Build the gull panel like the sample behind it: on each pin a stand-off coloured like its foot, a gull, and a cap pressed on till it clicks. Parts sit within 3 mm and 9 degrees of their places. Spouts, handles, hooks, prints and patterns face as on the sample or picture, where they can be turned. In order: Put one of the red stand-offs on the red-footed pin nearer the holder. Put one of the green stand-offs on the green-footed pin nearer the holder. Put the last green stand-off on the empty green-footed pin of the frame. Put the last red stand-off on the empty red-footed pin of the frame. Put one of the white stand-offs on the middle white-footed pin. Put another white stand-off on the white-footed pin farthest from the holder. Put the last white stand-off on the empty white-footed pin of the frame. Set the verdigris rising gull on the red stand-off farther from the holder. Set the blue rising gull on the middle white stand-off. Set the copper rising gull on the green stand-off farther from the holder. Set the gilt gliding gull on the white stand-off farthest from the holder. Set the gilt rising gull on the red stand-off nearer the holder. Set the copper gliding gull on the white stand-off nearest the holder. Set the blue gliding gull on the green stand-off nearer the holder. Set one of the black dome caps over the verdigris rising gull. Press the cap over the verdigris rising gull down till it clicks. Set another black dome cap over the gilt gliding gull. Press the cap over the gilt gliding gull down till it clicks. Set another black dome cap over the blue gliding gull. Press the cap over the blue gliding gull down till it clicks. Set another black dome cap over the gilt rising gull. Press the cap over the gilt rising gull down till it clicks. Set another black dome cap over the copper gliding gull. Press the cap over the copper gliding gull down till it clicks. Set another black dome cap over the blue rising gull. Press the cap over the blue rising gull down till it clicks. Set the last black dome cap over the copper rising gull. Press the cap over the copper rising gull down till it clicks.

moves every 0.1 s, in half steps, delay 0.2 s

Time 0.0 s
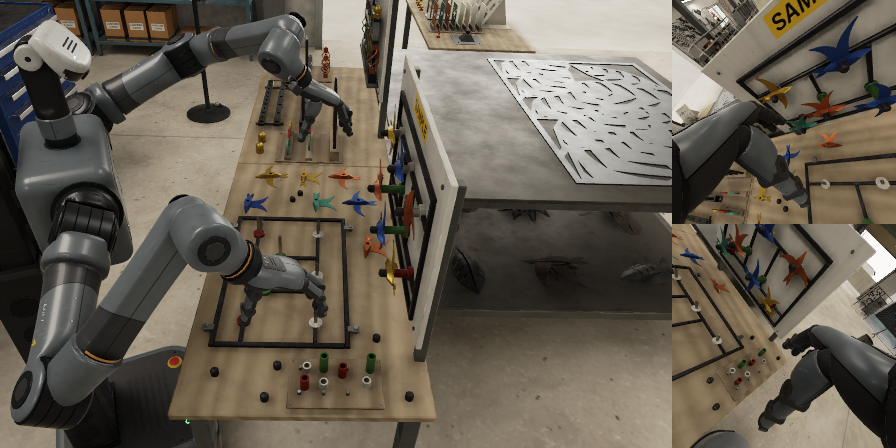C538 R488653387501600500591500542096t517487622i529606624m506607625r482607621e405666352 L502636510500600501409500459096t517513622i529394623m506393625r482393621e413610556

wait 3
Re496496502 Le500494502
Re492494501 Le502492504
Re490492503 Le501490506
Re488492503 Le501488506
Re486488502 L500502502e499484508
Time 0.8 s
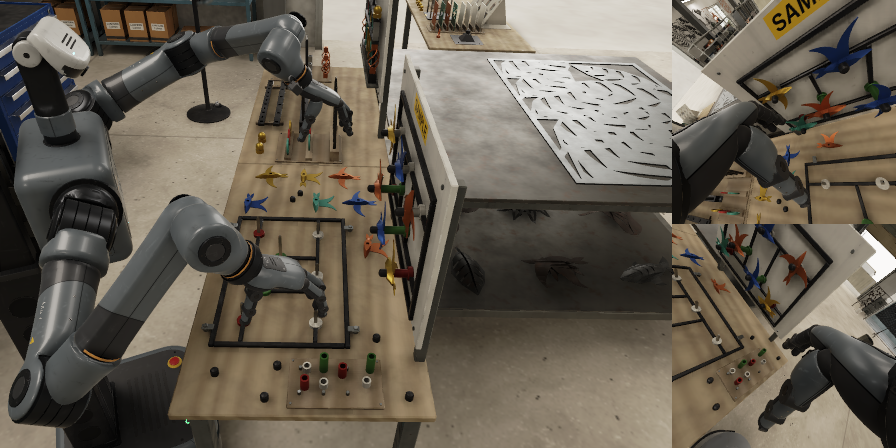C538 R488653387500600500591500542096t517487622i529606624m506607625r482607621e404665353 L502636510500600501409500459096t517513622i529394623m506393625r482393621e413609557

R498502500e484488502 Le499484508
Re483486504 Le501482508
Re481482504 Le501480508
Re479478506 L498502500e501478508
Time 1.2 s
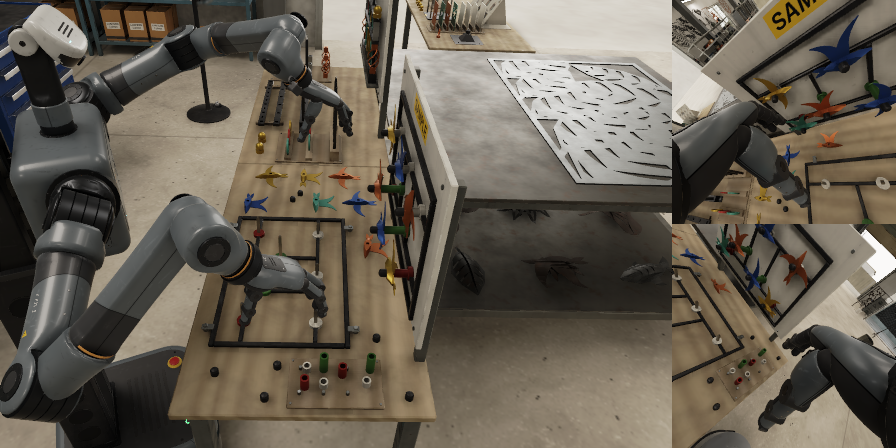C538 R488653387500600500591500542096t517487622i529606624m506607625r482607621e401662353 L502636510500600501409500459096t517513622i529394623m506393625r482393621e413605559

Re479478506 Le501476508
Re479478506 Le501476508
Re481478506 Le503478506
Re481476508 Le503478506
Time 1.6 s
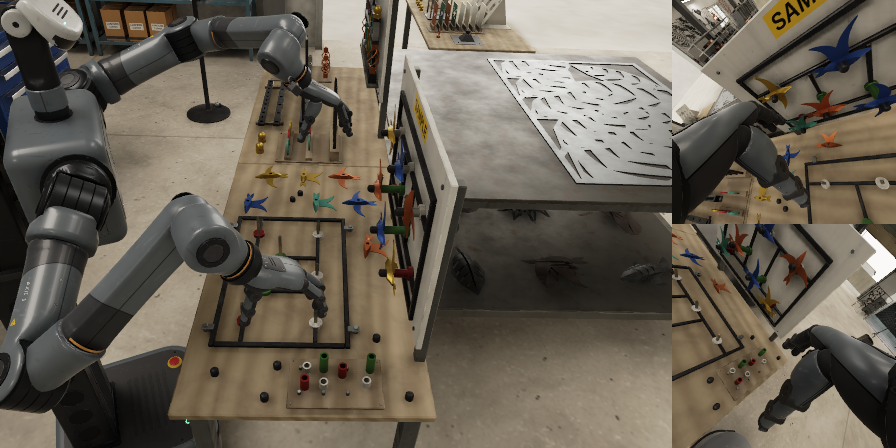C538 R488653387500600500591500542096t517487622i529606623m506607625r482607621e396658355 L502637510500600501409500459096t517513622i529394623m506393625r482393621e414600560

Re479474508 Le503474506
Re479472508 Le502474504
Re481472506 Le502476504
Re481474506 Le502478504
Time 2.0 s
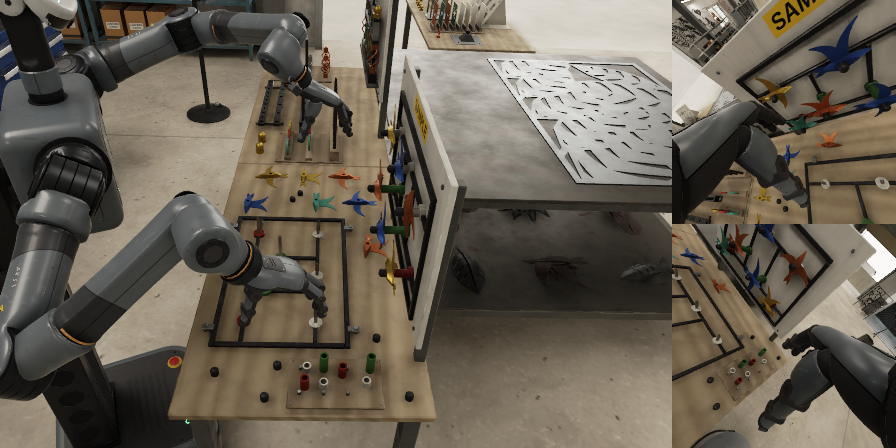C538 R488653387500600500591500542096t517487622i529606623m506607625r482607621e392652356 L502637510500600501409500459096t517513622i529394623m506393625r482393621e414595562

Re483474508 Le504478504
Re483472508 L500500500e504476502
R500500502e483470508 Le504476502
Re483468508 Le504476502
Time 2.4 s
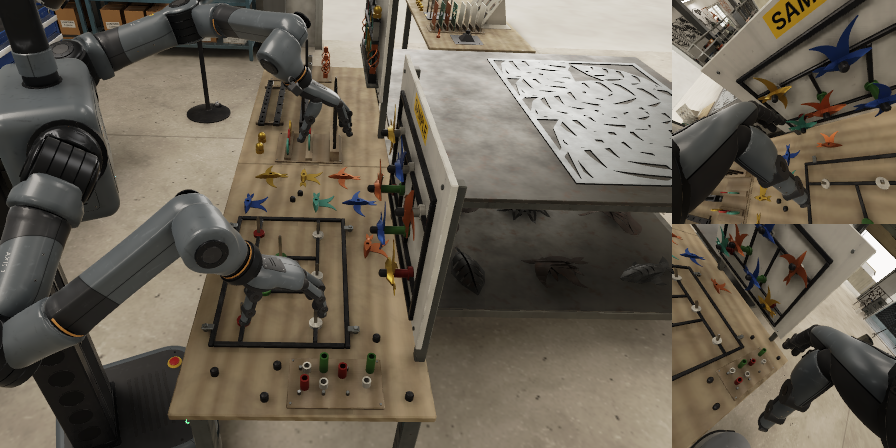C538 R488653387500600499591500542096t517487622i529606623m506607625r482607621e388646358 L502637510500600501409500459096t517513622i529394623m506393625r482393621e415590563

R500498500e483466508 Le502474502
Re483466508 Le502474502
Re483468508 Le502474500
Re487472507 L498498500e502478500
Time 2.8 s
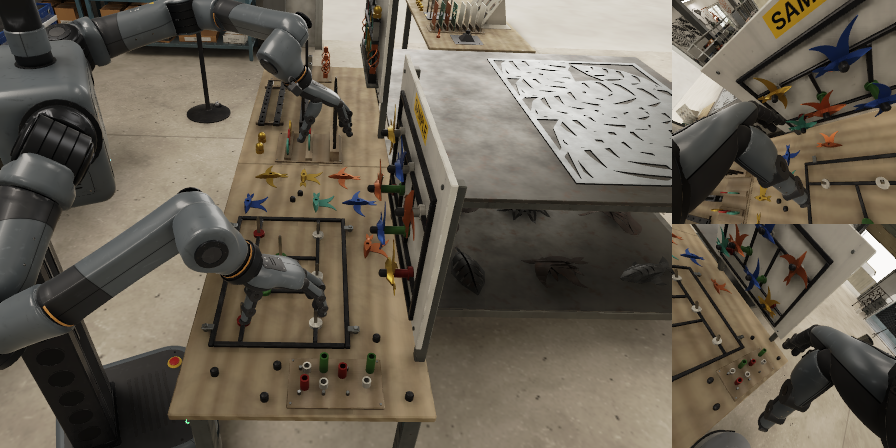C538 R488653387500600500591500542096t517487622i529606623m506607625r482607621e385639359 L502636510500600501409500459096t517513622i529394623m506393625r482393621e415584563

Re489478505 Le502484500
Re491482505 Le502488500
Re494484503 Le502488500
R500498500e496486504 Le502490500
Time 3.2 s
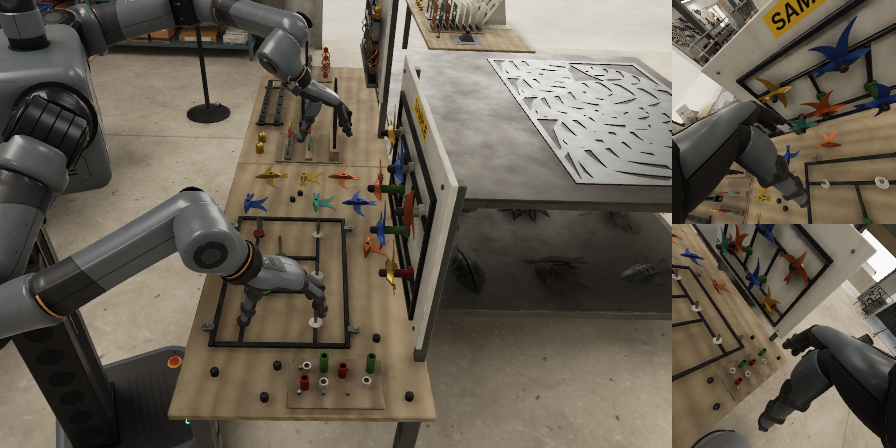C538 R488653387500600500591500542096t517487622i529606623m506607625r482607621e383634361 L502636510500600501409500459096t517513622i529394623m506393625r482393621e416580563

Re496490502
hold
hold
hold
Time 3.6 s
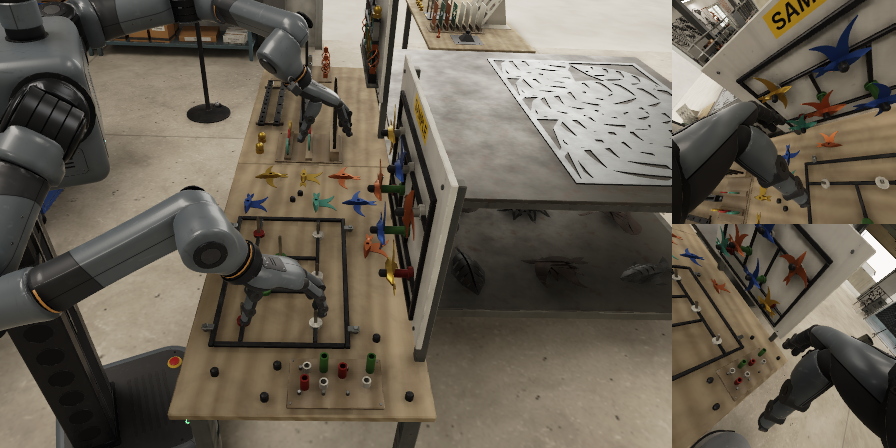C538 R488653387500600499591500542096t517487622i529606623m506607625r482607621e382632361 L502636510500600501409500459096t517513622i529394623m506393625r482393621e416579563

R497506514
R495516528500498500500
R493534548500496500500
R491548565500494500500
R488558577502492500500
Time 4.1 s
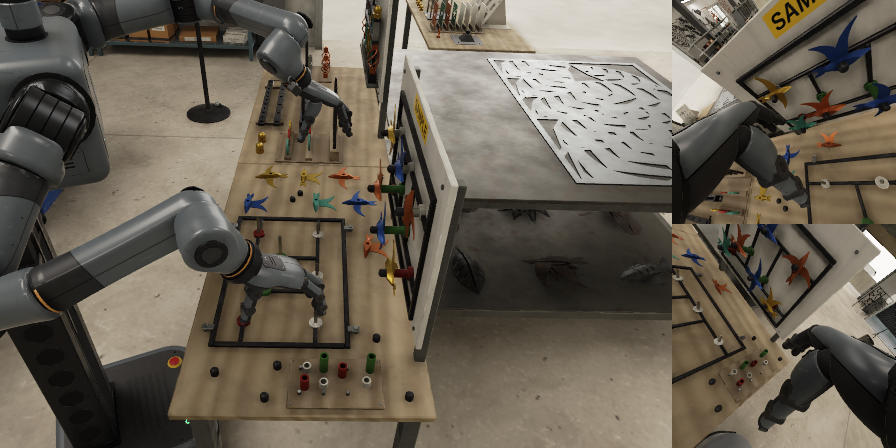C538 R487657393500600499590500543096t517487622i529606623m506607625r482607621e381633362 L502636510500600501409500459096t517513622i529394623m506393625r482393621e416579563

R487560579502492500500
R487562579500492498500
R487562579500492498500
R487562579502492500500
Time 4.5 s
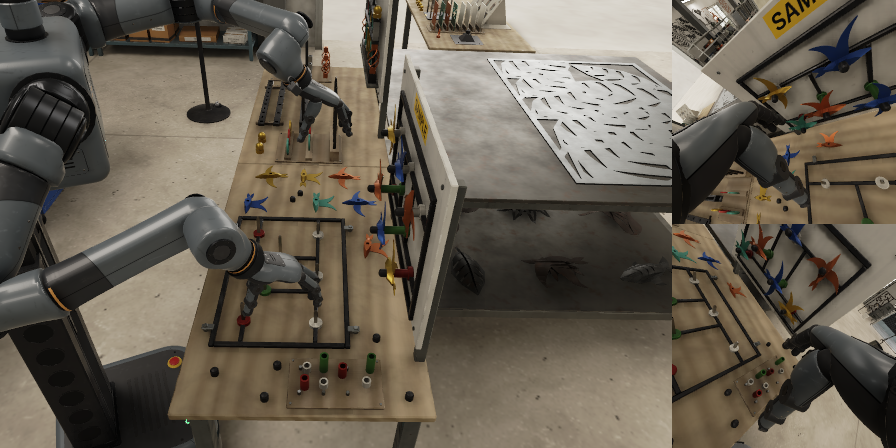C538 R485668407500600500588500548096t517487622i529606623m506607625r482607621e381637365 L502636510500600501409500459096t517513622i529394623m506393625r482393621e416579563

R487560581502492500500
R488554577502492500500
R489548569502492500500
R491534549
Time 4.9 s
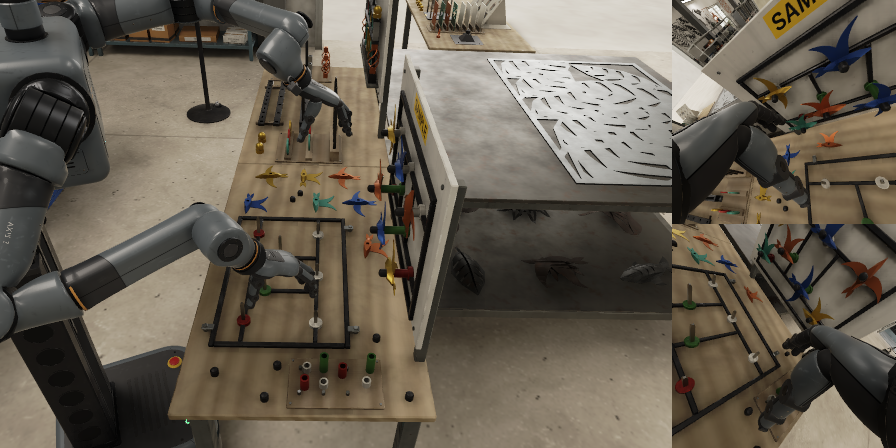C538 R481683426500600501584499554096t517487622i529606623m506607625r482607621e383643370 L502636510500600501409500459096t517513622i529394623m506393625r482393621e416579563

R495518530500496500500
R497508514500498500500
hold
hold
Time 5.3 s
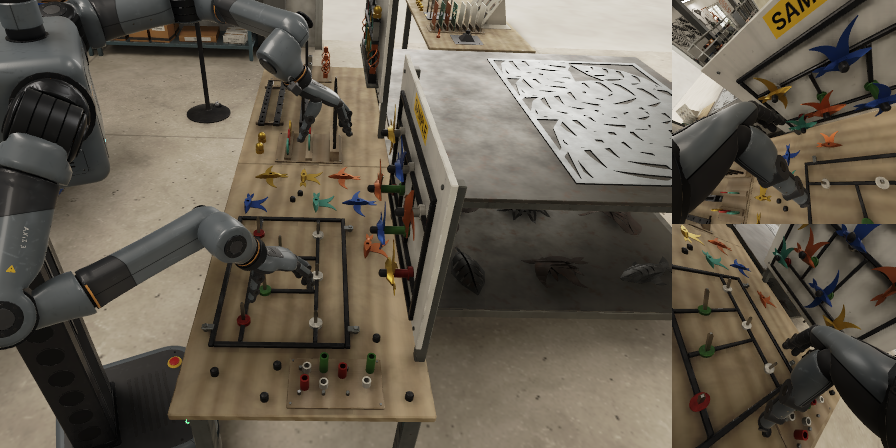C538 R480688434500600501583499556096t517487622i529606623m506607625r482607621e384646373 L502636510500600501409500459096t517513622i529394623m506393625r482393621e416579563

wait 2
L500500498
L497504494496500502500
L491510487490500503500
L488518483485498504500
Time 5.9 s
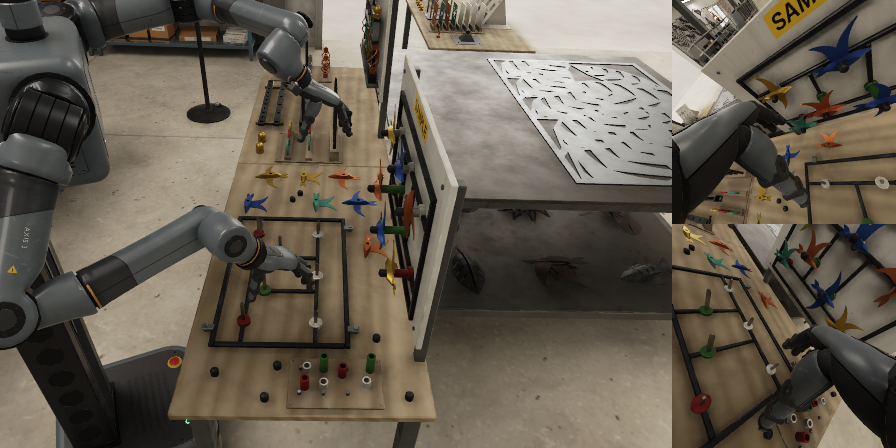C538 R480688434500600501583499556096t517487622i529606623m506607625r482607621e384646373 L502636510500600500409500459096t517513622i529394623m506393625r482393621e416579563

L484522478481498508500
L479524470475498509500
L476526463469496511500
L474526459464494512500
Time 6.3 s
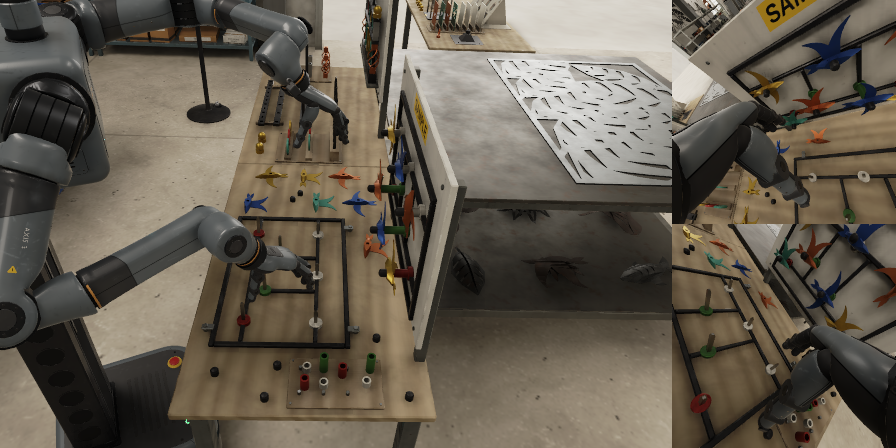C538 R480688434500600501583499556096t517487622i529606623m506607625r482607621e384646373 L498641504494599485410489459096t517513622i529394623m506393625r482393621e415584565

L470524457460494514500
L467518452454492515500e486558515
L467514452450488517500e478566520
L467508454448486519500e476570516
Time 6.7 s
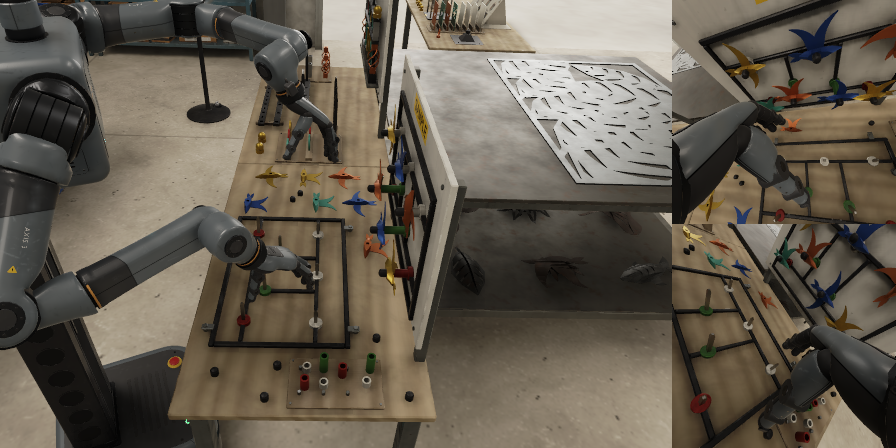C538 R480688434500600501583499556096t517487622i529606623m506607625r482607621e384646373 L492645495487591461413471460096t517513622i529394623m506393625r482393621e413594568

L468500456444484520500e472568515
L470490461439482522500e466570514
L475482471435478523500e458574516
L480474482433474525500e453578511
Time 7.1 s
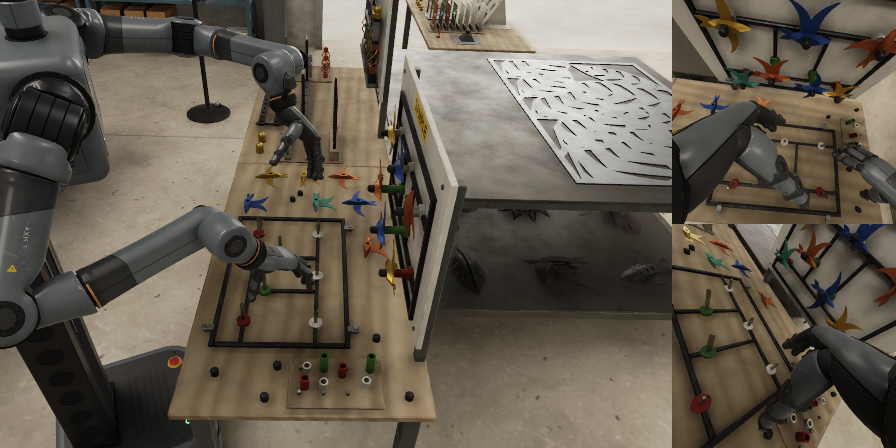C538 R480688434500600501583499556096t517487622i529606623m506607625r482607621e384645373 L485645483482566427423444468096t517513622i529394623m506393625r482393621e407608571

L486468497431470527500e447578508
L493464513431468529500e439578506
L500462534429464529500
L504464555426462530500
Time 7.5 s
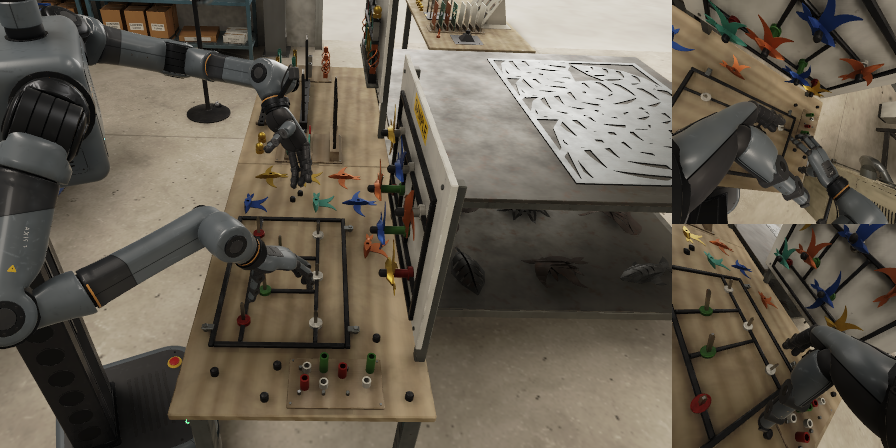C538 R480688434500600501583499556096t517487622i529606623m506607625r482607621e384646373 L482636480494513401444418493096t517513622i529394623m506393625r482393621e396625574

L508470577426460532500
L509480602426456534500
L507492623426452534500
L499508643426450534500
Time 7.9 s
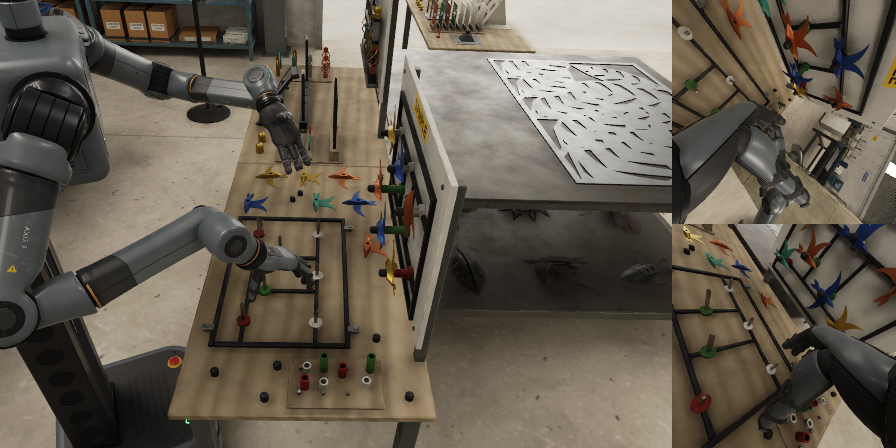C538 R480688434500600501583499556096t517487622i529606623m506607625r482607621e384646373 L484628493522468408460411522096t517513622i529394623m506393625r482393621e378640573

L489524660426450534500
L475542674426448534500e388538472
L458560683428446534500e386528472
L440574687430446533500e385520464
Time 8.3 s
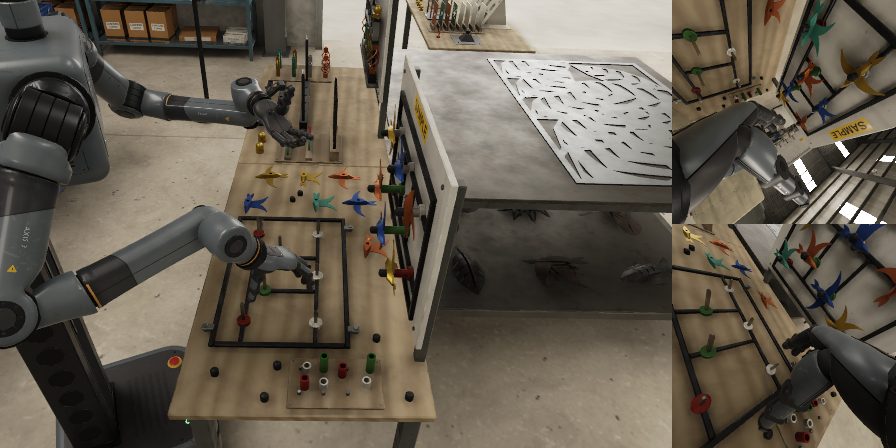C538 R480688434500600501583499556096t517487622i529606623m506607625r482607621e384645373 L485630527562439450468423555096t517513622i529394623m506393625r482393621e355650568

L418586686432444533500e386512458
L394596684434444531500e384502453
L373602673436444529500e387492452
L352602661439442528500e391480450
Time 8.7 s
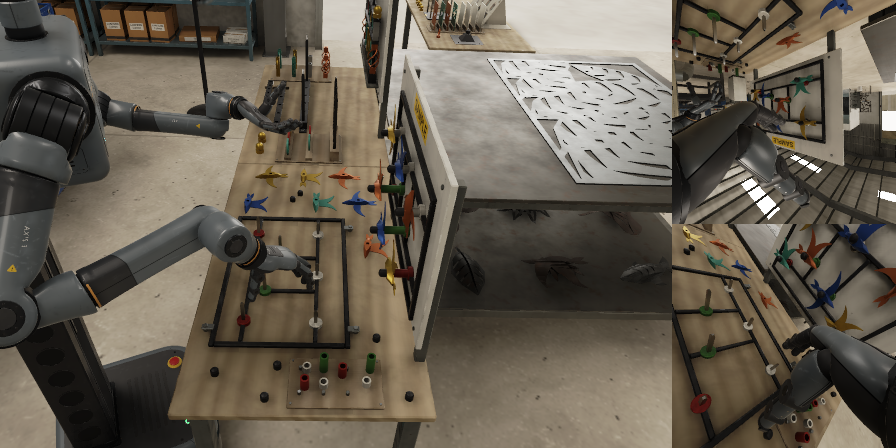C538 R480688434500600501583499556096t517487622i529606623m506607625r482607621e384646373 L468649574586452518456451575096t517513622i529394623m506393625r482393621e331652561

L333600649443442526500e395472448
L317594633447444524500e401464447
L307586614449444523500e407456448
L300576597449442521500e415448449
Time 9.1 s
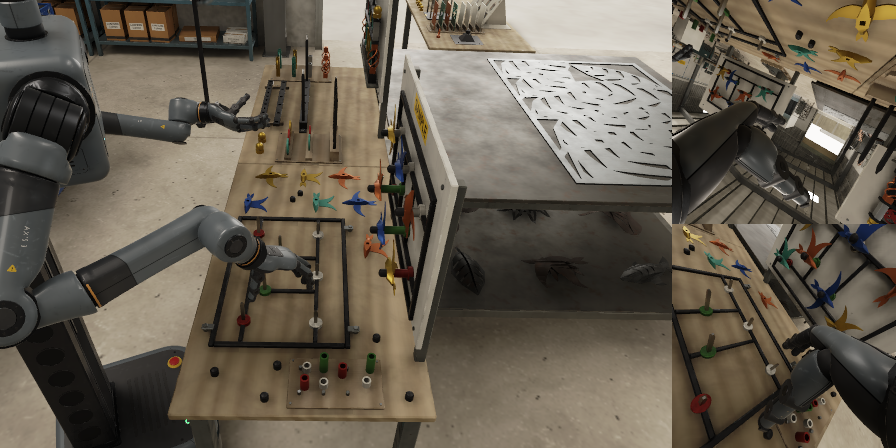C538 R480688434500600501583499556096t517487622i529606623m506607625r482607621e384646373 L439669605577482561436470571096t517513622i529394623m506393625r482393621e308646551

L306566582442438518500e426446456
L386546554431442509500
L500522518426454496500
L569506493427464488500
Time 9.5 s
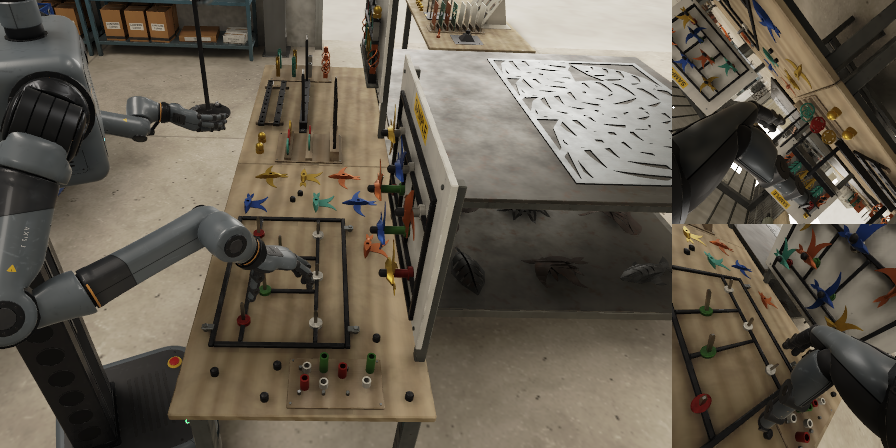C538 R480688434500600501583499556096t517487622i529606623m506607625r482607621e384646373 L397687626545524586414485549096t517513622i529394623m506393625r482393621e293635544

L576500482431468491500e538520536
L551498475436468495500e531512531
L527498471440468498500
L514500467442470500500
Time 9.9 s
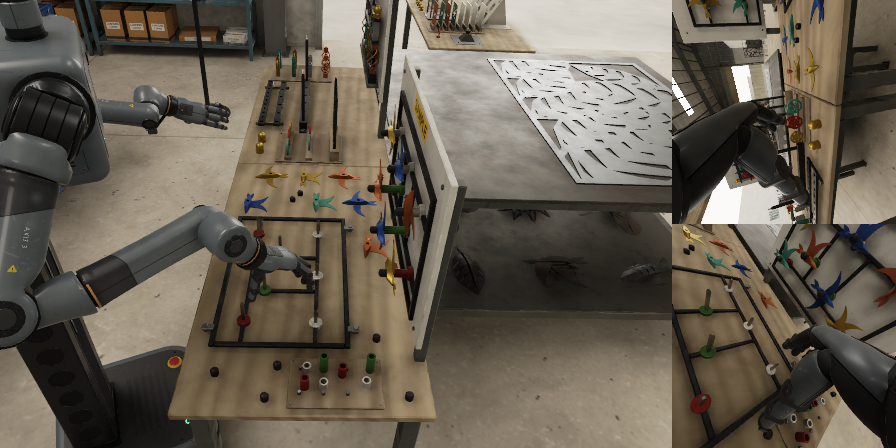C538 R480688434500600501583499556096t517487622i529606623m506607625r482607621e384645373 L408690623524569569403512521096t517513622i529394623m506393625r482393621e300639550

L510500465446474500500
L510500463451476503500
L508498461455478505500
L506494458459482506500
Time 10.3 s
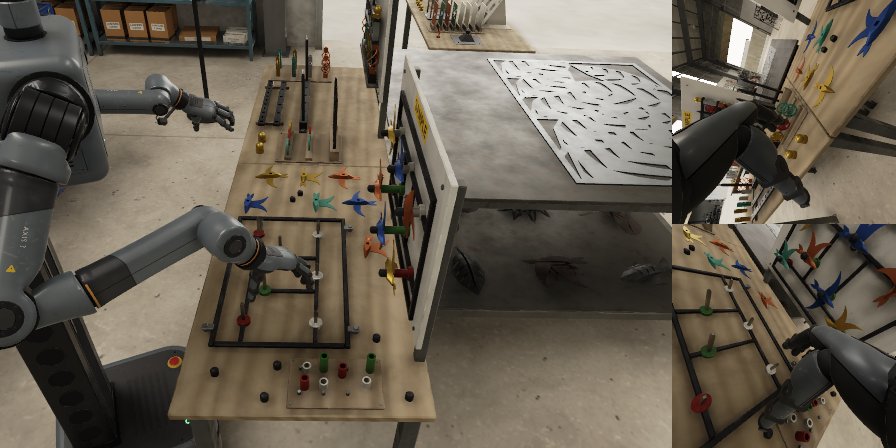C538 R480688434500600501583499556096t517487622i529606623m506607625r482607621e384645373 L410691616513590543401516498096t517513622i529394623m506393625r482393621e303640553

L502492462465486506500
L502492466471488507500
L501492470475490505500
L501492474479492504500
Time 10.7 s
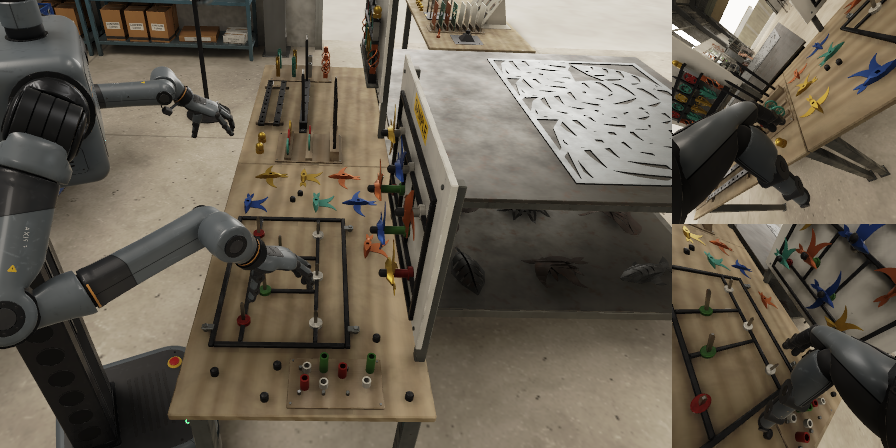C538 R480688434500600501583499556096t517487622i529606623m506607625r482607621e384645373 L411690606504599514402507481096t517513622i529394623m506393625r482393621e305641555

L500494478483494504500
L500496484487494505500
L501498490492496503500
hold
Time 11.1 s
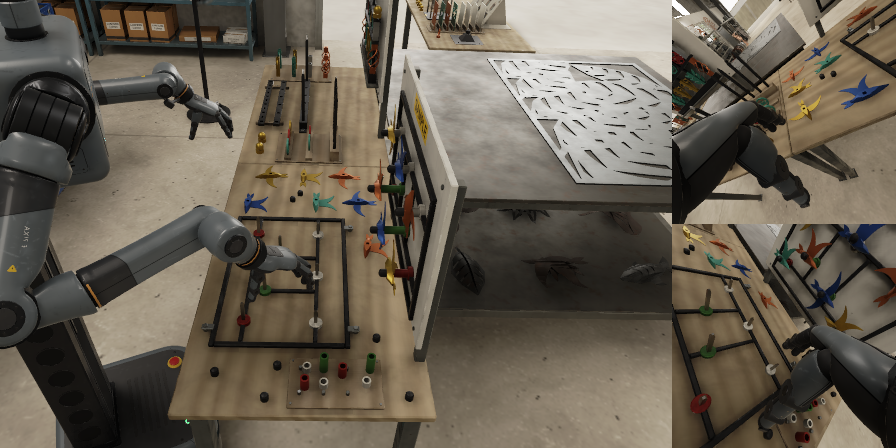C538 R480688434500600501583499556096t517487622i529606623m506607625r482607621e384645373 L411689601501600502403501476096t517513622i529394623m506393625r482393621e306641556

hold
hold
B500500505
B500500517
R500500502 L498500500 B500500535
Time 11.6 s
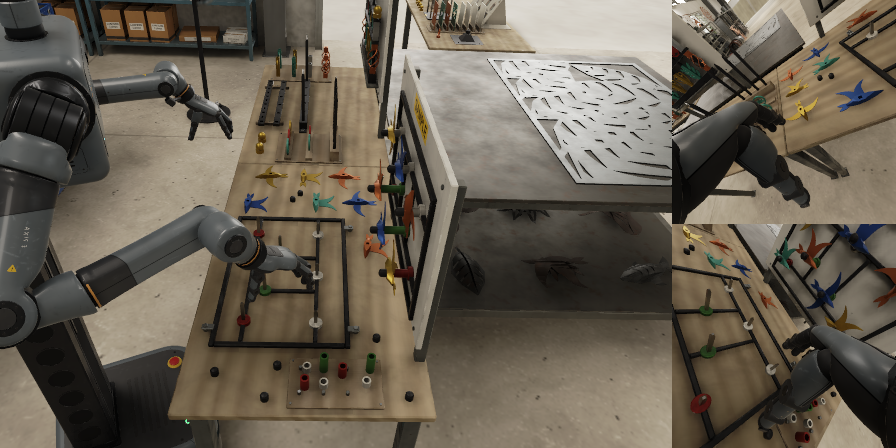C538 R480688434500600501583499556096t517487622i529606623m506607625r482607621e384645373 L410688600500600500403500474096t517513622i529394623m506393625r482393621e306641557

L496500502 B500500552
B500500564
R500498502 B500500569
R500500502 L498500500 B500500569
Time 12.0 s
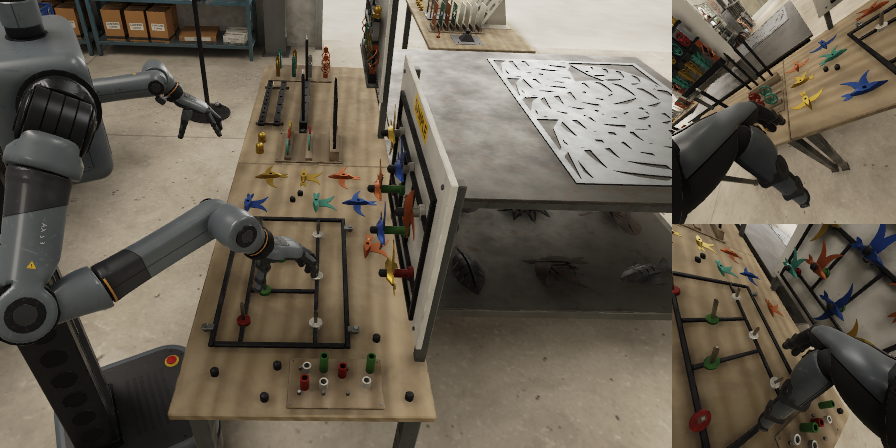C538 R483688448500600501576499565096t517487622i529606623m506607625r482607621e397646377 L395688605500600500407500464096t517513622i529394623m506393625r482393621e294641549

B500500565
B500500557
B500500545
R500500498 L502500500 B500500529
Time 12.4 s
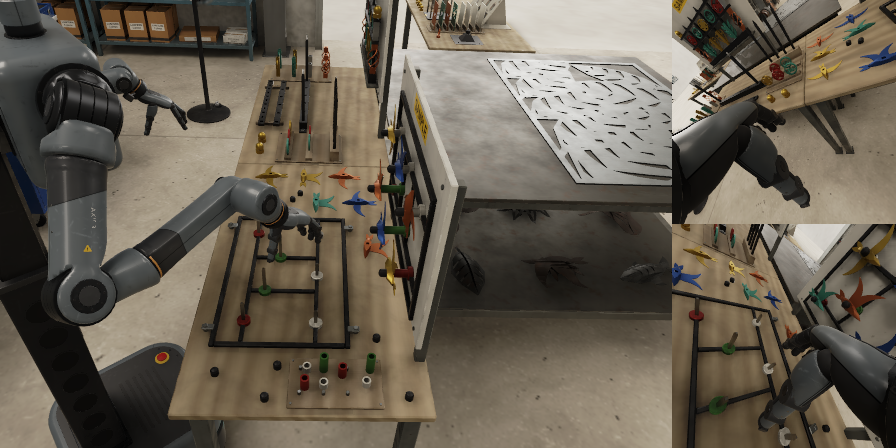C538 R484688474500600501561499579096t517487622i529606623m506607625r482607621e413646387 L366688610500600500416500446096t517513622i529394623m506393625r482393621e279641535

B501500512
R502500496 L504500498 B509500501
B524500497
B540500498
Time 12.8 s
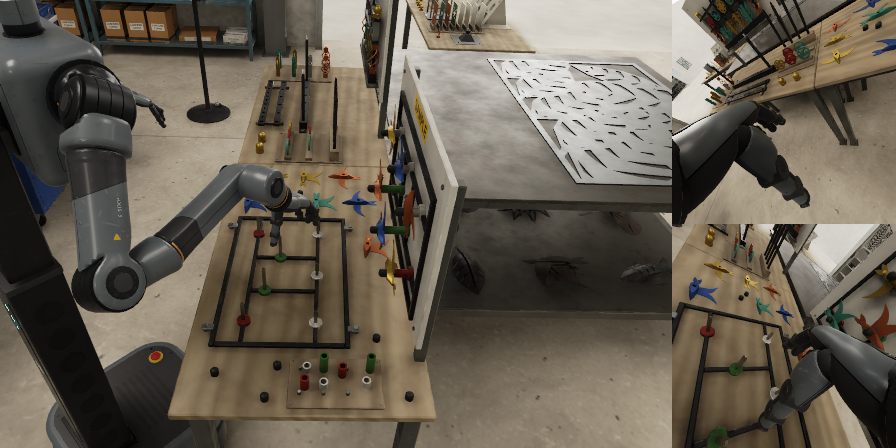C538 R483688483500600501555499583096t517487622i529606623m506607625r482607621e418646391 L355688610500600500420500440096t517513622i529394623m506393625r482393621e276641531

B548500500
B548500500
B541500500
B527500501
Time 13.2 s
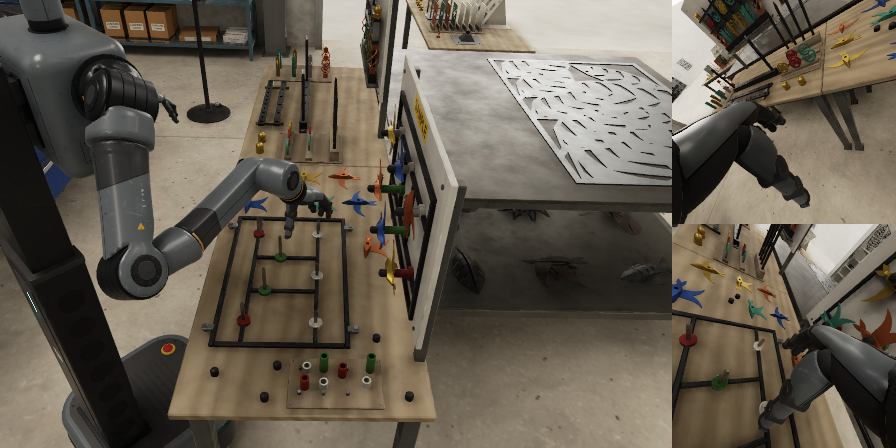C538 R497688498500600501556500583096t517487622i529606623m506607625r482607621e431646404 L371689625500600500420500440096t517513622i529394623m506393625r482393621e289641545

B510500500
L493494493 B501500493
B499500482
B501500469
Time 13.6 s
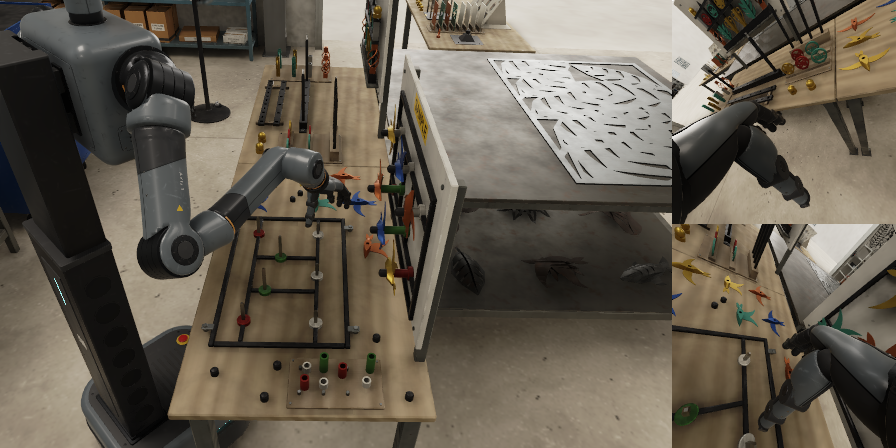C538 R502688502500600501556500583096t517487622i529606623m506607625r482607621e435646409 L375689630500600499420499440096t517513622i529394623m506393625r482393621e294641551

R504502502 L508502503 B502500457
R504502500 B503500448
B503500440
L500498498 B503500433
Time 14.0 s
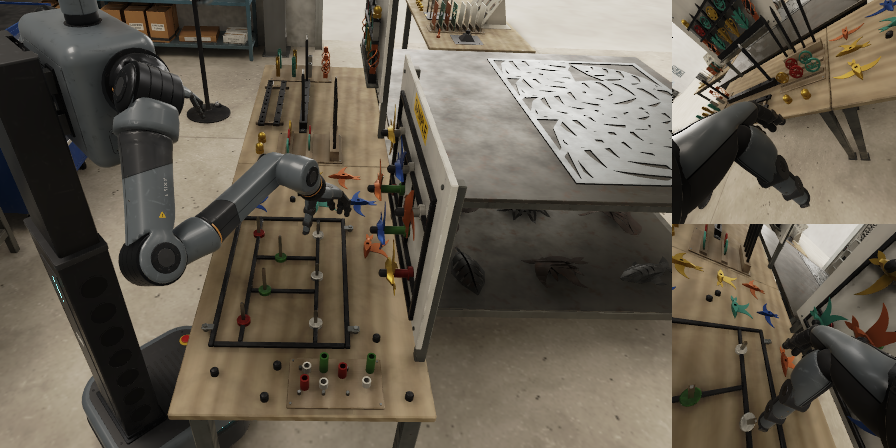C538 R503688490500600501564499577096t517487622i529606623m506607625r482607621e426645403 L390689629500600500414500448096t517513622i529394623m506393625r482393621e303641560

B503500427
R500500498 B503500423
L502500500500502500500 B503500421
B504500420
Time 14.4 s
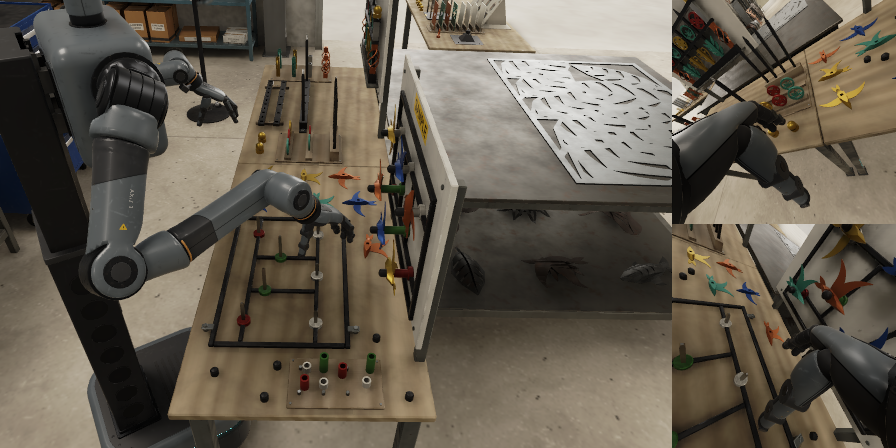C538 R502688465500600501578499563096t517487622i529606623m506607625r482607621e409645395 L420688624500600500406500467096t517513622i529394623m506393625r482393621e322641575

B504500420
B504500423
B503500428
B503500434
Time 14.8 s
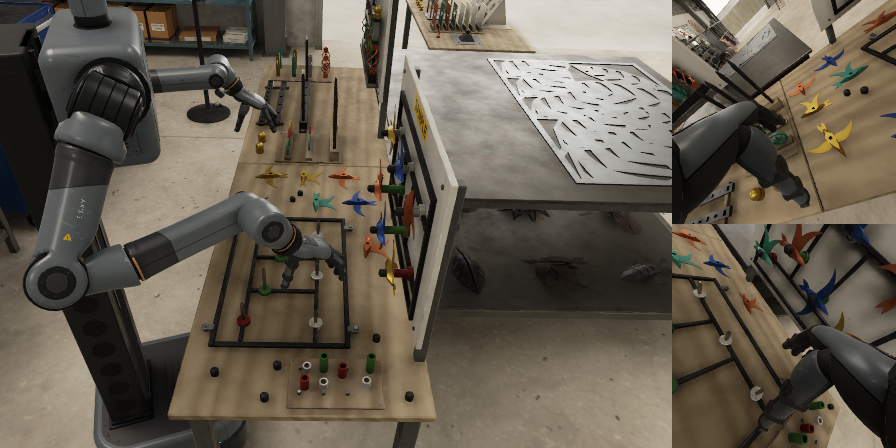C538 R495688436500600501590499543096t517487622i529606623m506607625r482607621e388645390 L453688611500600500400500491096t517513622i529394623m506393625r482393621e345641586

B503500442
R500500502 B502500451
L498500502 B502500461
B501500472
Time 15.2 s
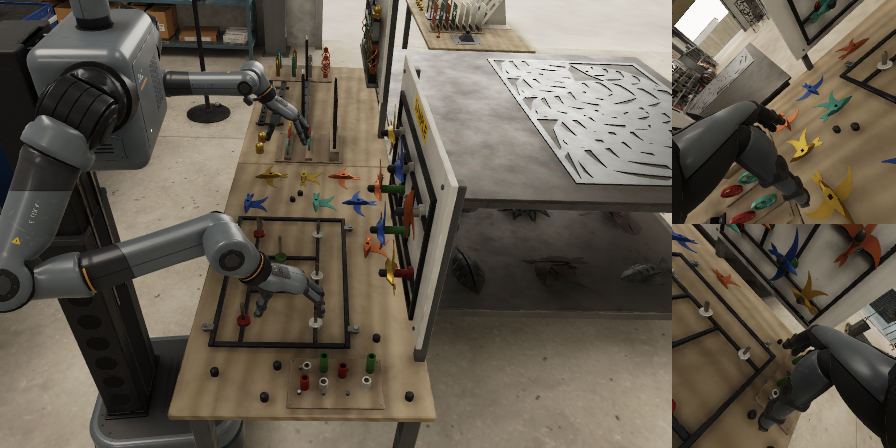C538 R485688415501600501597499525096t517487622i529606623m506607625r482607621e372645391 L476688595500600500400500510096t517513622i529394623m506393625r482393621e365641591

B501500484
R502500502 L498500502500498500500
hold
hold
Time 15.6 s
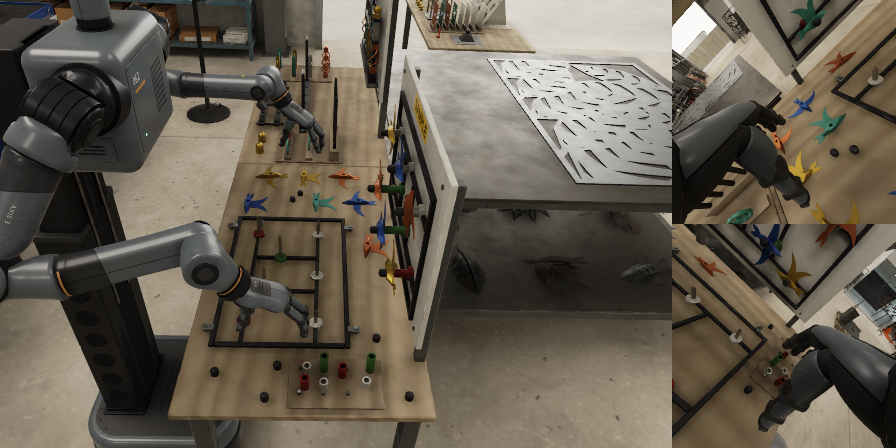C538 R479688408501600501598499518096t517487622i529606623m506607625r482607621e367645391 L484688588500600500401500517096t517513622i529394623m506393625r482393621e371641591

hold
hold
hold
hold
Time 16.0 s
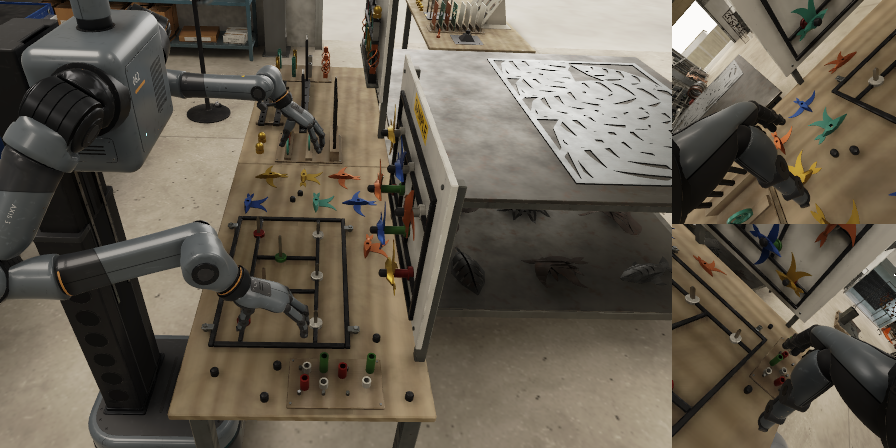C538 R480688409501600501598499518096t517487622i529606623m506607625r482607621e367645391 L483688588500600500401500516096t517513622i529394623m506393625r482393621e370641591

Rr501487501
Rr503461495
Rr505439469
Rr504448452
Rr501474453
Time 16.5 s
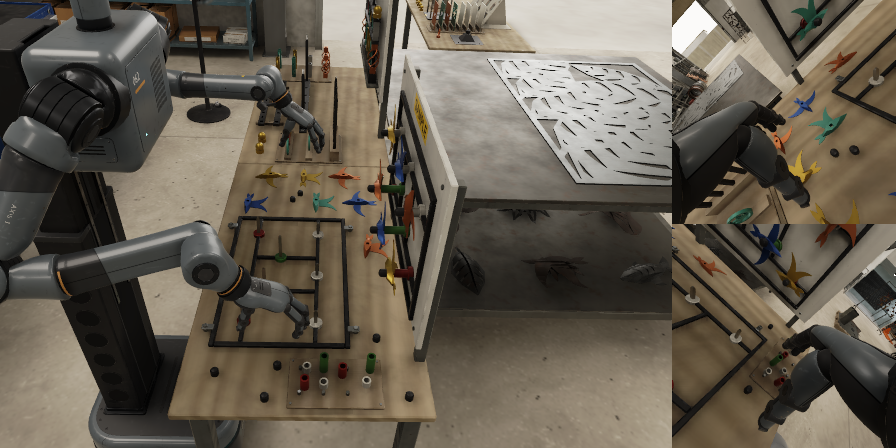C538 R480688409501600501598499518096t517487622i529606623m506607625r486554605e367645391 L483688588500600500401500516096t517513622i529394623m506393625r482393621e370641591

hold
hold
R509514495t500501500i500499500m500499500r500500497
R522530486500500498500t500506502i499494501m500493500
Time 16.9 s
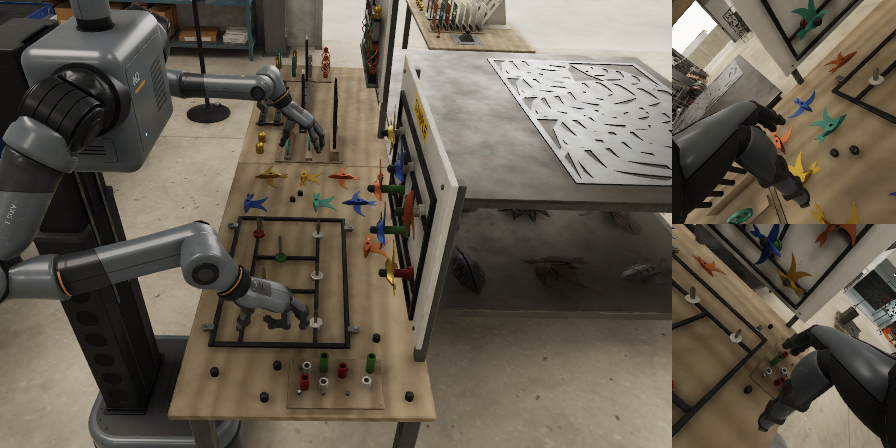C538 R480688408501600501598499518096t517487622i529606624m506607625r487540568e367645391 L483688588500600500401500516096t517513622i529394623m506393625r482393621e370641591

R539550474500500496500t500512502i499489501m500488500
R554568466500498496500t500514502i499486501m500488500
R558576464501498494500t500511500i499488500m500488500
R554572466t500509499i499489500m500488500
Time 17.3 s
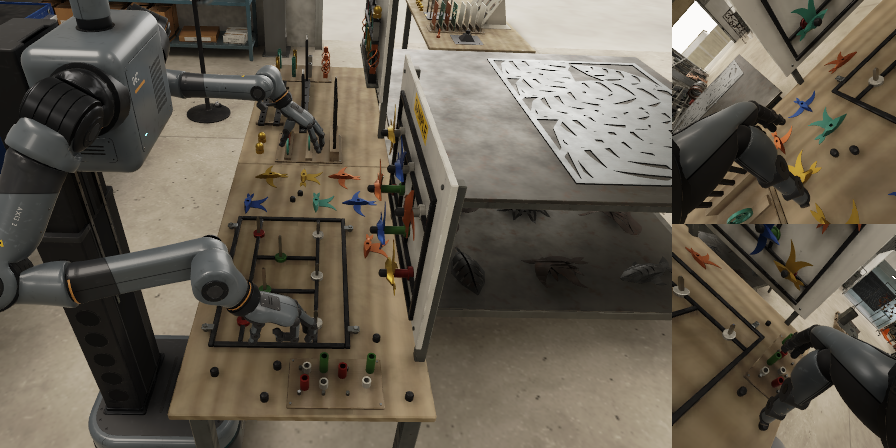C538 R489700403503600501598497519077t517500624i528593625m506595625r487540567e374648391 L483688588500600500401500516096t517513622i529394623m506393625r482393621e370641591

R537556476500500496500t500508499i499489500m500488500
R522534486t500512500i499488500m500488500
R509516495t500512500i499488500m500488500
Rt500511500i499488500m500488500
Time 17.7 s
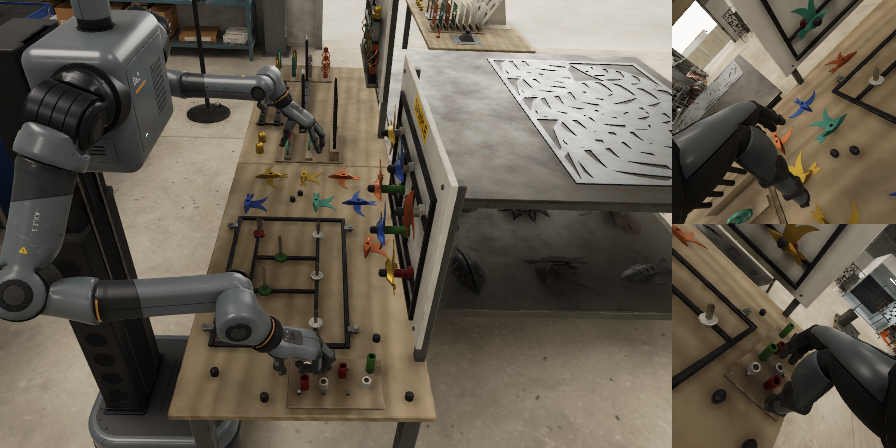C538 R497711398505600501598495519051t517511624i526578625m506580625r487540567e382651391 L484688588500600500401500516096t517513622i529394623m506393625r482393621e370641591

Rt500510500i499495500m500493500
Rt500509500i500495500m500495500
Rt500502499i500497499m500497499
Rt501513497i499490498m500491498r500500497
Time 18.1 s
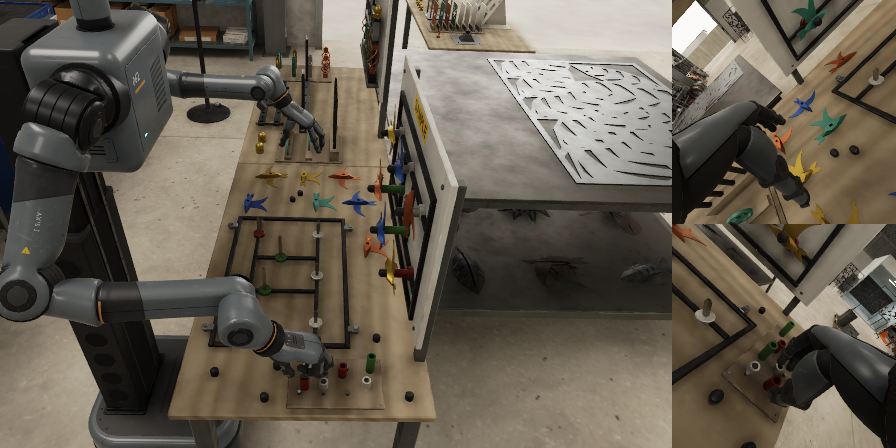C538 R497711398505600501598495519030t517523624i526570625m506570625r487540567e382651391 L483688588500600500401500516096t517513622i529394623m506393625r482393621e370641591

Rt500502500i500499500m500498500r500500499
Rt500509498i500496499m500496499r500500499
Rt499496501i500504501m500503501r500500502
Rr500500501
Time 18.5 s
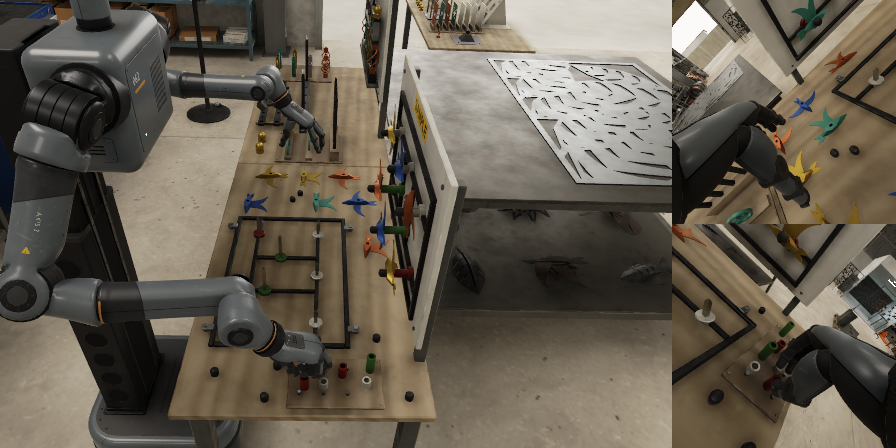C538 R497711398505600501598495519018t517530622i525565624m506565624r487540566e382651391 L483688588500600500401500516096t517513622i529394623m506393625r482393621e370641591

hold
Rt500498501
R500502500
R500510496
R501520494
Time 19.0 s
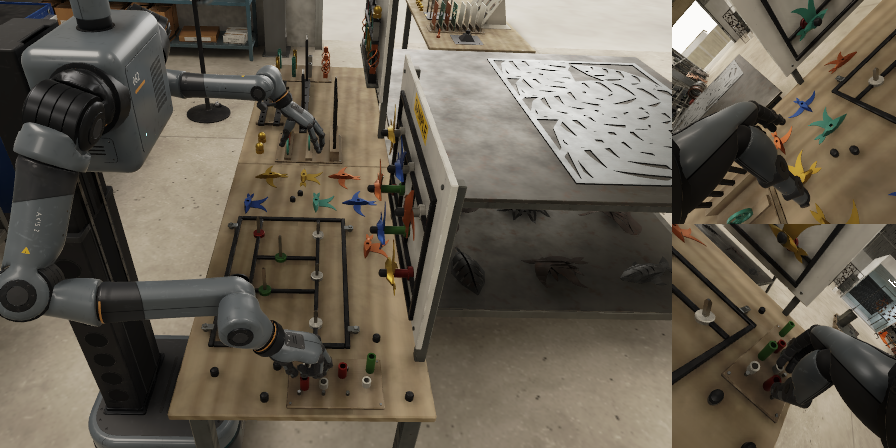C538 R497711398505600501598495519026t517526623i525568625m506568624r487540567e382651391 L483688588500600500401500516096t517513622i529394623m506393625r482393621e370641591

R500528496
R500530500
R500524500500500498500
R500514500t500503500i500497500m500498500
